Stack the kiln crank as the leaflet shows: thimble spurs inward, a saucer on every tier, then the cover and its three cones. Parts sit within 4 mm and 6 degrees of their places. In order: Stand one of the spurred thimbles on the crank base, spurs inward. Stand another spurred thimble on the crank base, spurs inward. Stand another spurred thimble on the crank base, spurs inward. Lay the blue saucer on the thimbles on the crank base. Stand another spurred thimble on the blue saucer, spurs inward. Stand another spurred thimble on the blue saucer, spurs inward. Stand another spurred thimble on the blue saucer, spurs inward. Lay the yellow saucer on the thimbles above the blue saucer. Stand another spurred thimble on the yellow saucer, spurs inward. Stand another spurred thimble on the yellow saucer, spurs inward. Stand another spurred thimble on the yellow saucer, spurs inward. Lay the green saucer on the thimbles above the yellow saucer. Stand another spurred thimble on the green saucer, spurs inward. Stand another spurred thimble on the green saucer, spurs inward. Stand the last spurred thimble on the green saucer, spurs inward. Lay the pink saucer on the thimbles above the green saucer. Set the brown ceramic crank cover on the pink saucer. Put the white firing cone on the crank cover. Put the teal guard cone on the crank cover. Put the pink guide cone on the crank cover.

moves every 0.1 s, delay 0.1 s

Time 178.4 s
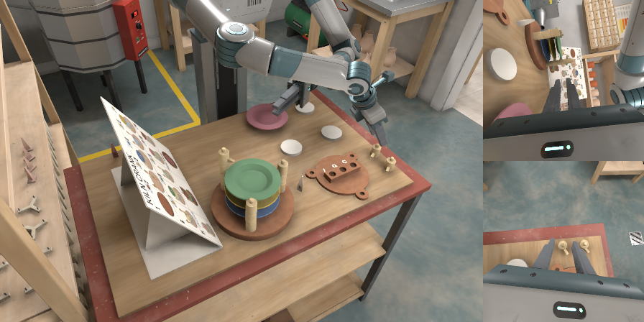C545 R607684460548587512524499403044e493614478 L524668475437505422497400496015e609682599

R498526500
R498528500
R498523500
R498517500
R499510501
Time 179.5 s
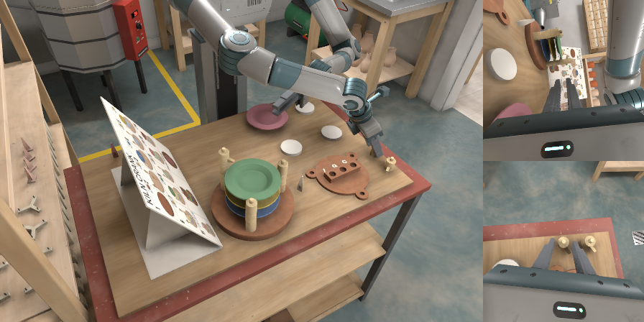C545 R607695460548587512524500403044e495621481 L524668475437505422497400496015e609682600

R499499501500500500461
hold
hold
hold
hold
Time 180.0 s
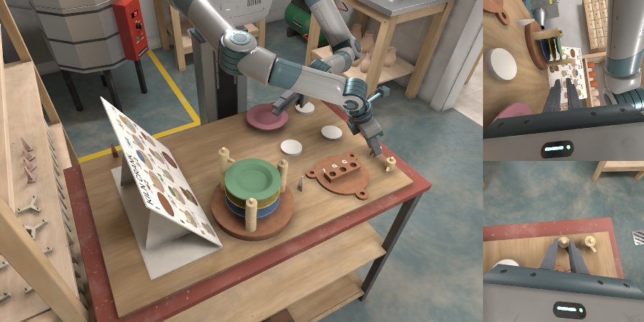C545 R607695460548587512524500403026e495621481 L524668475437505422497400496015e609682599

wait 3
R498491501
R497482500500501500500
R491470495500506499500
R483461488500513499500
R472456478501523499500
R464453471501530500500
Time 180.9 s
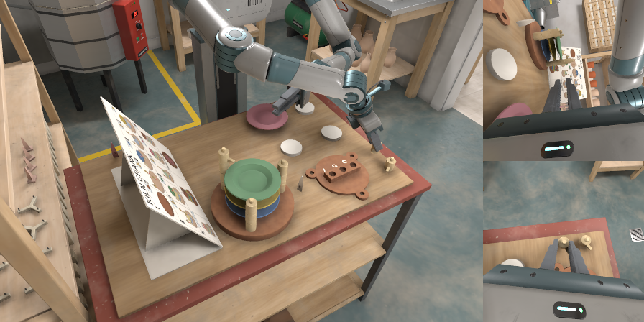C545 R604687457550587507516499401026e488613475 L525668475437505422497400496015e609682600

R458453466501535500500
R455453464501538500500e461451482 Le501498497
R454454464501539500500
R452457463501539500500
R448467461500539500500
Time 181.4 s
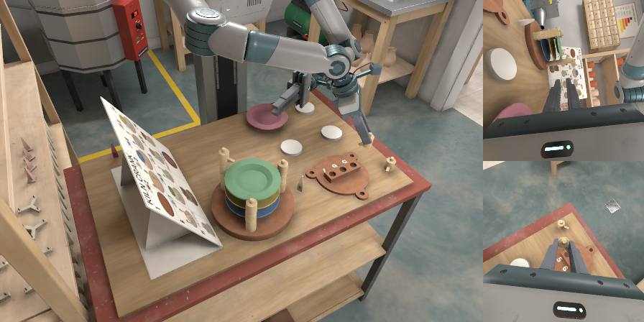C545 R588669443548586484467500405026e471594467 L524668475437505422497400496015e609681599

R444479458500539500500
R441488456500540500500
R439493455500540501500
R438496455500540501500
R438497456500539501500e487493498
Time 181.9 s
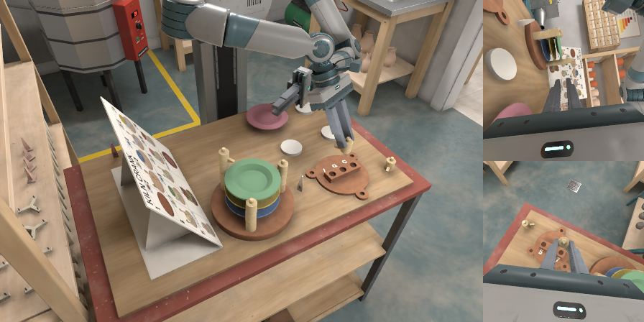C545 R565661426532587462423500436026e460587465 L524668475437505422497400496015e609681599

R437497457500539500500e488495498
R437497458500539500500e491494499
R436497458500540501500e494497500
R436496458500540501500
R437495459500539501500
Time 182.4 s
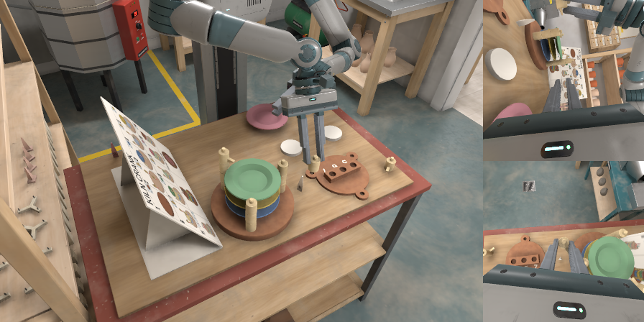C545 R540661408508587451401501486026e455584465 L524668475437505422496400496015e609681599

R437493460499539501500
R437491461499539501500
R438489462499539501500
R439488463500539500500
R442488466500537500500
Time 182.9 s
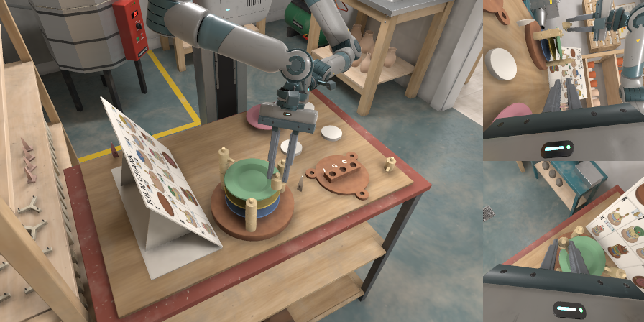C545 R516658391481587455408500539026e456586465 L524668475437505422496400496015e609682599

R455489474499529500500
R470492484499519501500
R483495492499510501500
R490497496499506501500
hold
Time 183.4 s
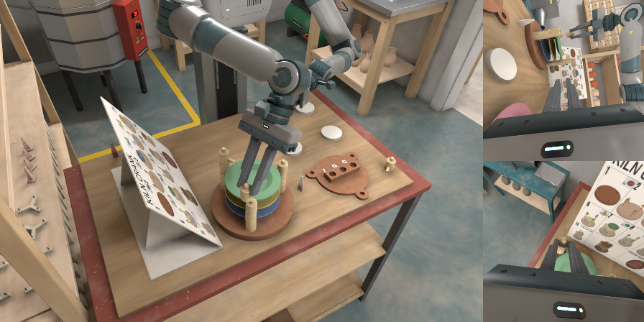C545 R501655382467587463425500567026e461587465 L524668475437505422496400496015e609682600

R497498500
hold
hold
R499498501
hold
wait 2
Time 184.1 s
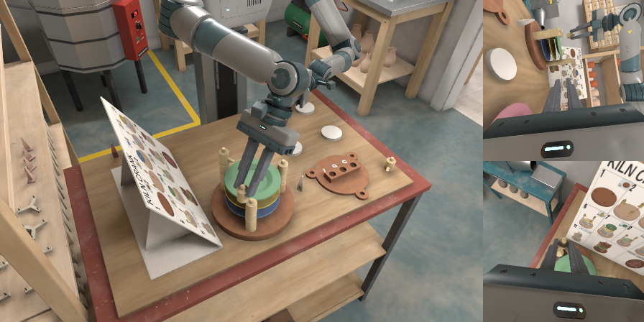C545 R500655381466587464427500568026e462588465 L524668475437505422496400496015e609682599

hold
hold
R500499503
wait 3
R505506507503501498500
R510512511505501496500
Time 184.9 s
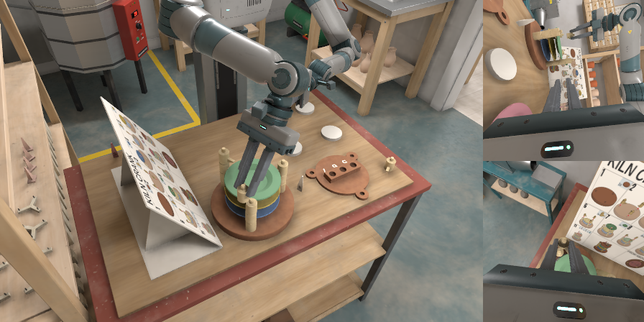C545 R500656382466587464427500568026e462588465 L524668475437505422496400496015e609682599

R514515512
R513513509
R509510506
R504508503
R502512503
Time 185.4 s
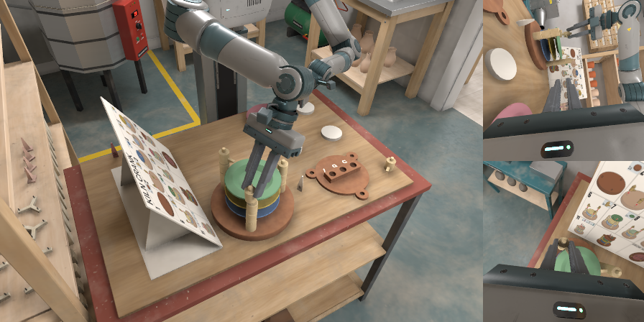C545 R505659385469589467427500569026e465590466 L524668475437505422497400496015e609682599

R500515502501500499500
R500518502
R500520501
R500521501
hold
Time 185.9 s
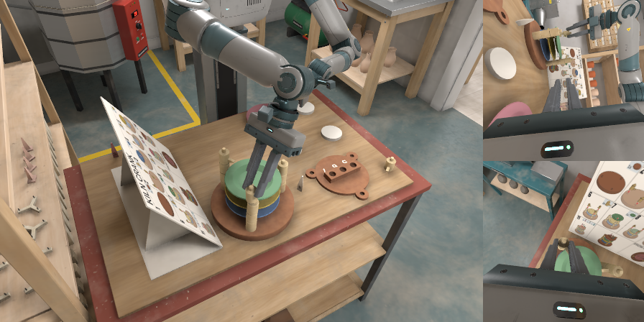C545 R505660385469588465428501569026e465591466 L524668476437505422497400496015e609681599

hold
hold
hold
R498512502
R497504503
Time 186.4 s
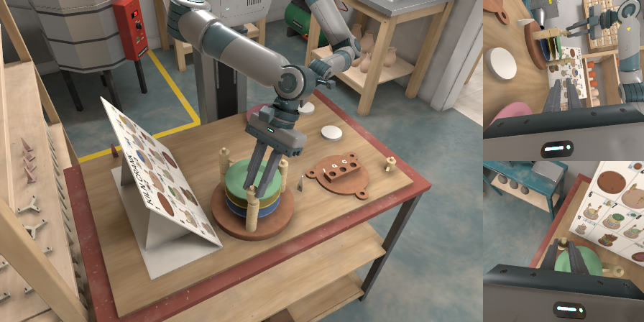C545 R506660385468588465428501569026e466591466 L524668476437505422497400496015e609681599

R494500502
R490497501
R487494501
R487493500
R488492501
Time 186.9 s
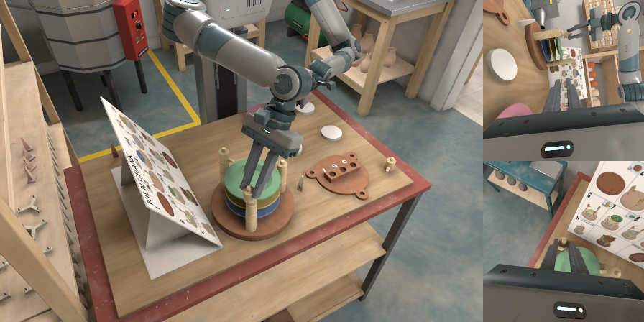C545 R502659384469590468427500569026e462589465 L524668475437505422496400496015e609682599

R492494501
R494496501
hold
R498498501
hold
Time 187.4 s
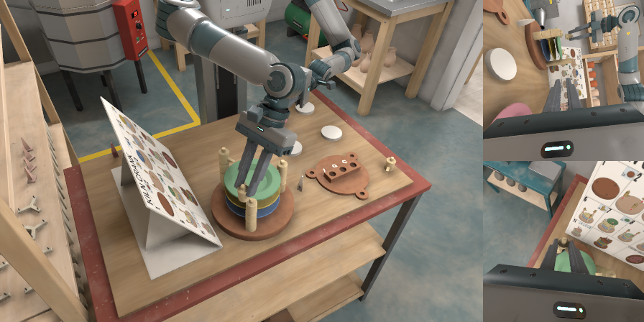C545 R500658384469590468427500569026e459589465 L524668475437505422496400496015e609682599

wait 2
R504501502
R508504502
R512507503
R512508503
R509508503
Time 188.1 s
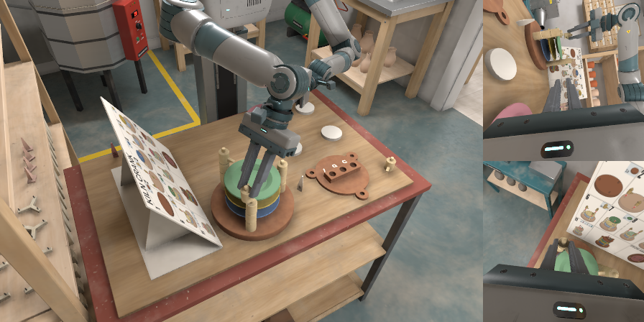C545 R503659384469590468427500569026e463590465 L524668475437505422496400496015e609682599

R504508503
R501511502500499500500
R500514502
R500517501
R501520502
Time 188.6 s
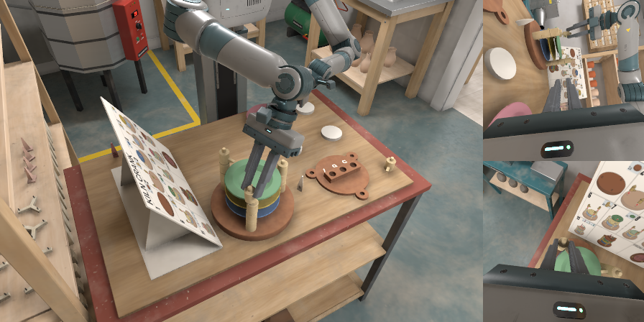C545 R504660384469589466427501569026e464591466 L524668476437505422496400496015e609681599

hold
hold
hold
R499521501
hold
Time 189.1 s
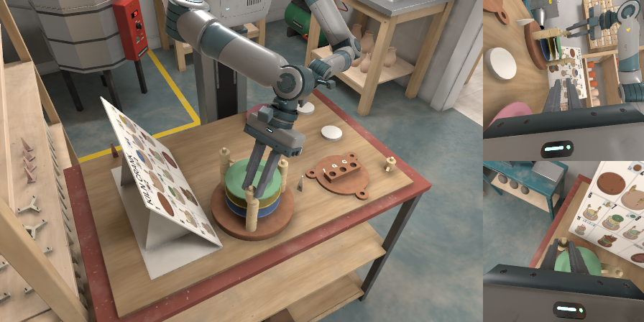C545 R505660384468588465427501568026e465591466 L524668476437505422497400496015e609681599

hold
R499512502
R498504502
R494500501
R491496501
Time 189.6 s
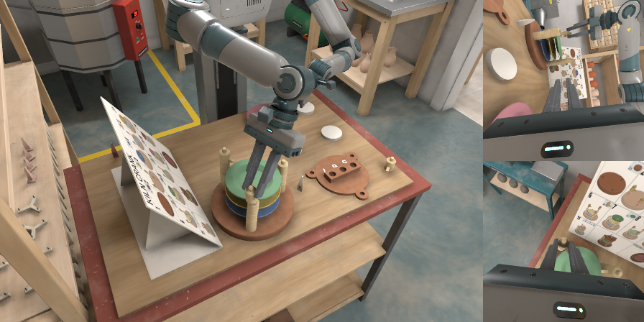C545 R505660384469589466427500568026e465591466 L525668475437505422497400496015e609681599

R488494501
R487493501
R488492501
R491494501
hold
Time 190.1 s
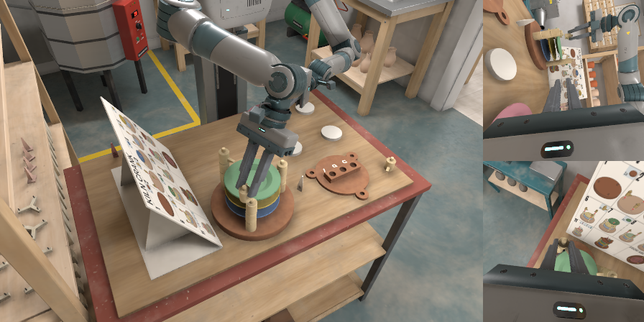C545 R500658384469590467427500568026e459589465 L524668475437505422496400496015e609682600

R497498501
R498498501
hold
hold
hold
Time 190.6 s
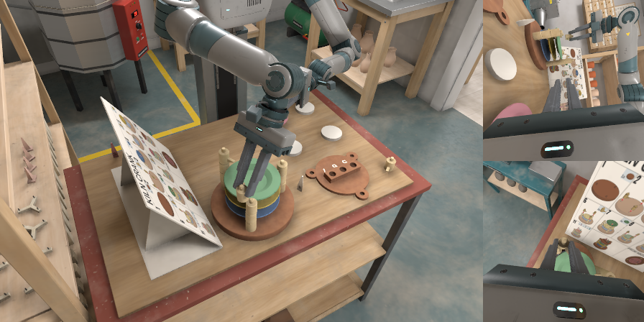C545 R500657384469590468427500568026e459589465 L524668475437505422496400496015e609682599

hold
R505502502
R511505503500501500500
R514508504
R513509504
R509508504
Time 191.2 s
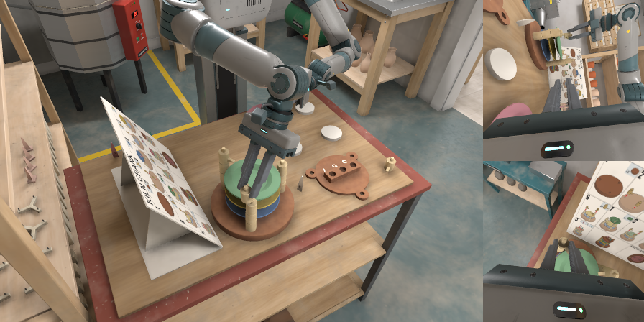C545 R503660384469590468428499569026e463590465 L524668475437505422496400496015e609682599

R504508503
R501512502
R500515501
R501518501
R501520502
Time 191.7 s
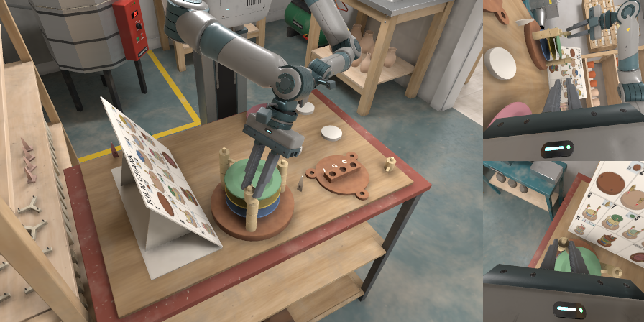C545 R504660384468589466428501569026e465591466 L524668476437505422497400496015e609681599

R501521502
hold
R499521501503499499500
R499521501
hold
hold
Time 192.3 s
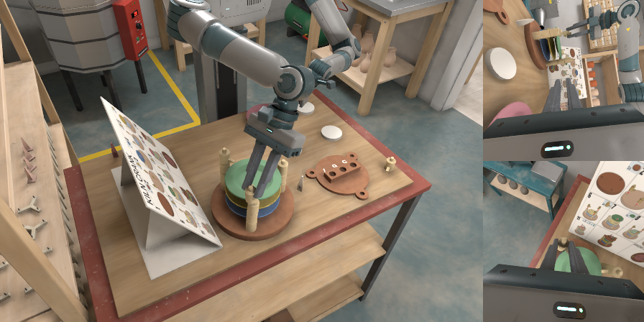C545 R505660384468588465428501569026e466592466 L524668476437505422497400496015e609681599

R499512502
R498505502
R494500501
R490497500
R488495500
R487493501
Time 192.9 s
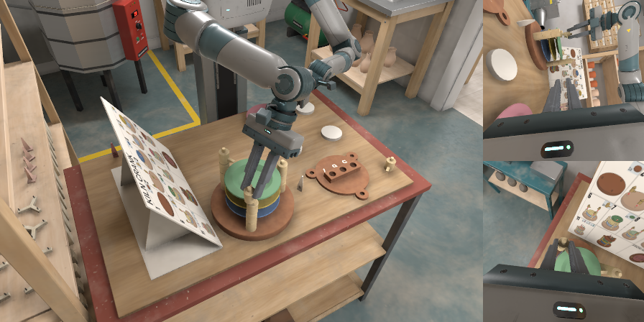C545 R503660384469589468427500569026e463590465 L524668475437505422496400496015e609682599

R488492501
R492494502
R494496501
hold
hold
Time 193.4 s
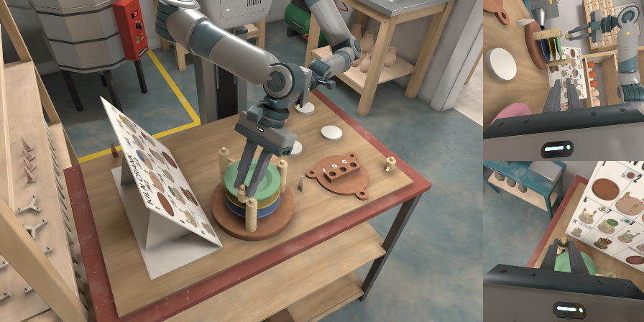C545 R500658384469589468427500569026e459589465 L524668475437505422496400496015e609682600

hold
hold
R504501502
R509504503
R513507504
R512508504
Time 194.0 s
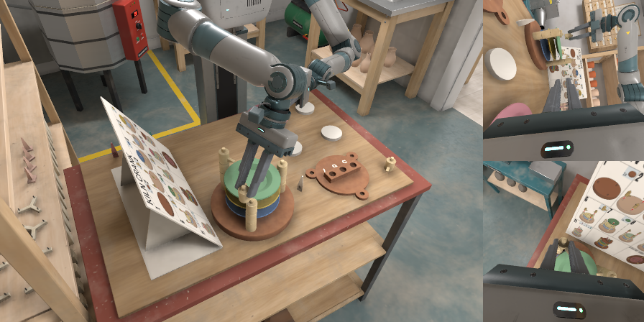C545 R502659384469589468427500569026e461590465 L524668475437505422496400496015e609682599

R509508503
R504508503
R501511502
R500515501
R500518501
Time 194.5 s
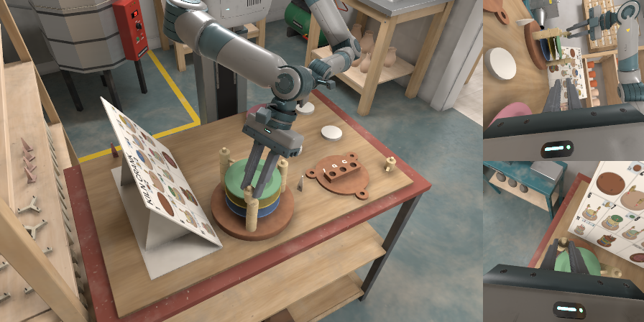C545 R504660384469589466427501569026e464591466 L524668476437505422496400496015e609681599

R501520501
hold
R500521501
hold
hold
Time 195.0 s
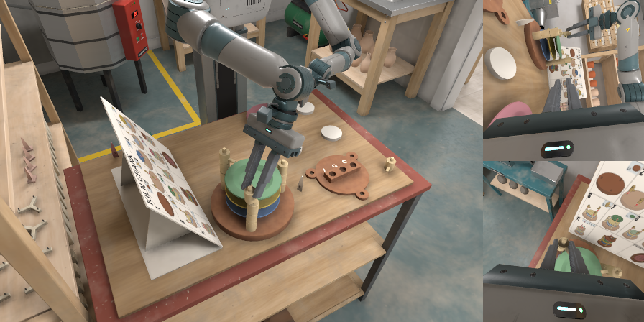C545 R504660384468588465428501569026e465592466 L524668476437505422497400496015e609681599

R499512502
R498504502
R495500501
R491497500
R488494500
R487493500
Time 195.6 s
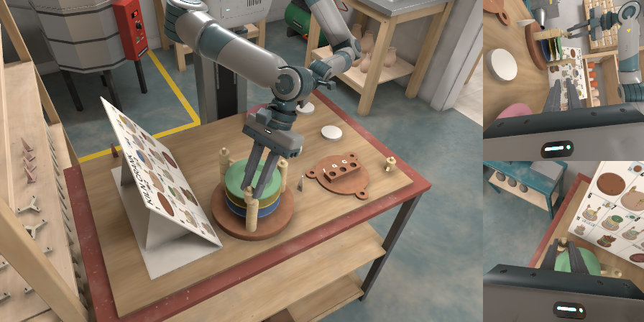C545 R503660384469589467427500569026e463590465 L525668475437505422496400496015e609682599

R488492501
R492494502
R494496501
hold
R498498501
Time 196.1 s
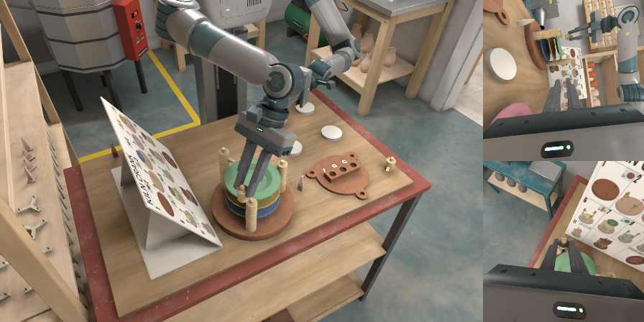C545 R500658383469589468427500569026e459589465 L524668475437505422496400496015e609682600

hold
hold
hold
R507497502497500503500
R515496503494499505500e521497505
R518498505494499505500e525500504
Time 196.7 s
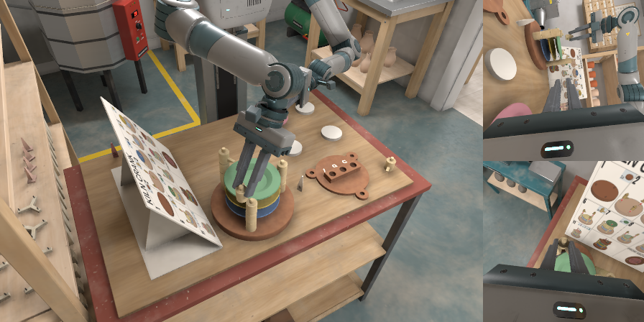C545 R500657383468589467427500569026e461589465 L524668475437505422496400496015e609682599

R515502506
R509505505
R503507503
R501508502
R500509501
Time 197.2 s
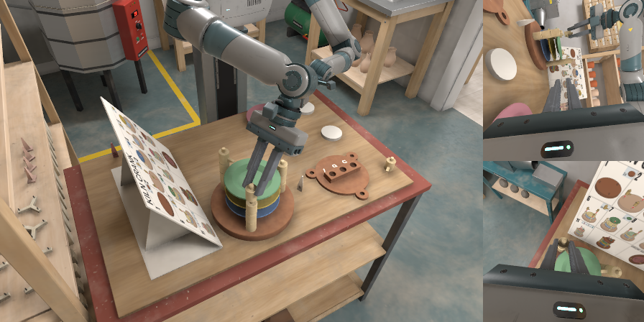C545 R505659385465586462427500568026e465589466 L524668475437505422496400496015e609681599

R500509501
R500509501
hold
hold
hold
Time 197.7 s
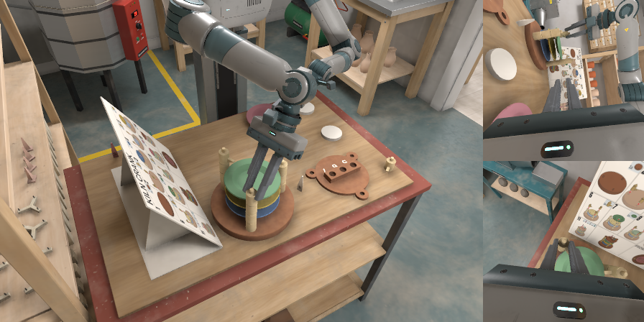C545 R505662384465586462427500568026e465591466 L524668475437505422496400496015e609681600

hold
R500500502500500500518
hold
hold
hold
R499494502 L505499499501501497500
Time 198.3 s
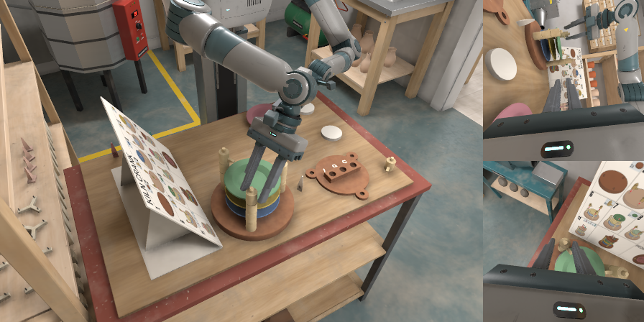C545 R505663384465586462427500568044e465591466 L524668475437505422496400496015e609681599

R498485501 L514500496503502493500
R495474500 L528501490505504486506
R489463499 L542503485507506479500
R480455497 L553504481508508474508
R469449495 L559504480509508471500e549423467
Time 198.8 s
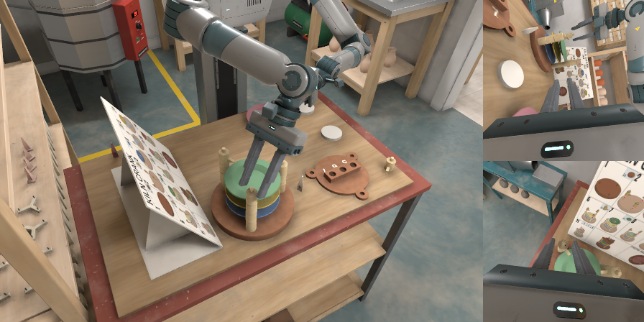C545 R504655384465586462427500568044e462585466 L533669471436519426480402491025e623665592

R461447493 L562504480509508470505
R457445492 L562503480508508470500
R454449491 L563504480508508469504
R450457490 L564504480507509469500
R444469489 L565505480506508469504
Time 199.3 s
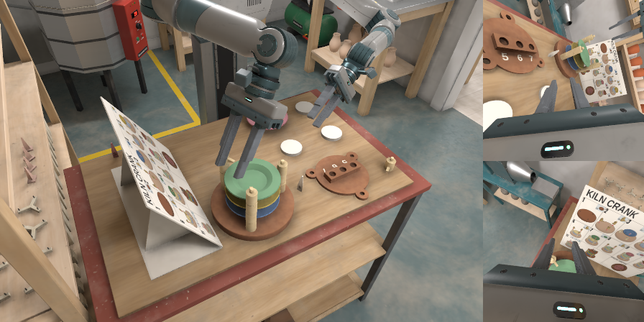C545 R488634380465586462427500568044e448574466 L558672463443553437442420486034e635640581

R439481488 L565504479505508469500
R434489486 L565505479505508469504
R432494486 L565505478504508468500
R431496486 L565508479503508468500
R432496486 L565513479502508468500e491474473
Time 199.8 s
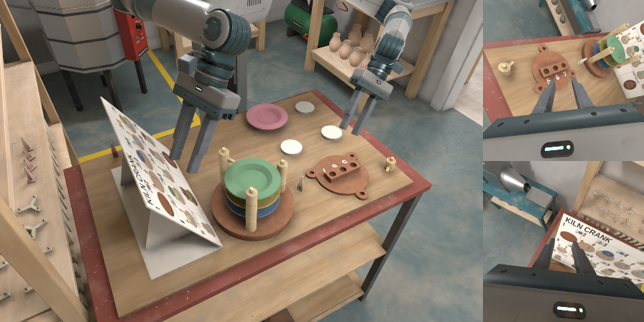C545 R464628374465586462427500568044e430573466 L584674454464576446413452490042e635626571

R432494486 L564518479501508468500e489479474
R433491486 L563521480501507469500
R433488486 L554519483500506473503
R435486487 L538514488500504480500
R443486489 L523508493499503487500
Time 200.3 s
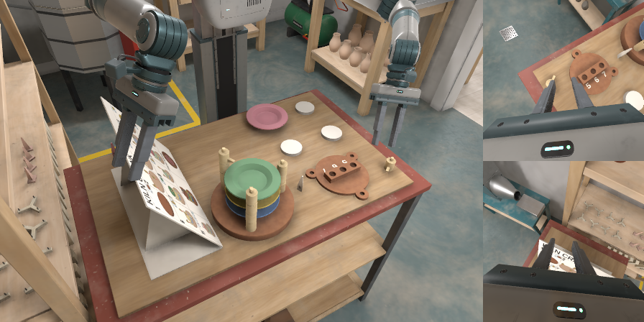C545 R437625368465586463427500568044e417573468 L609681446492587451400491500045e632620563

R457488493 L512504496
R473491496 L507502499499500496500
L505501500
L503501501500500499500
L501500501
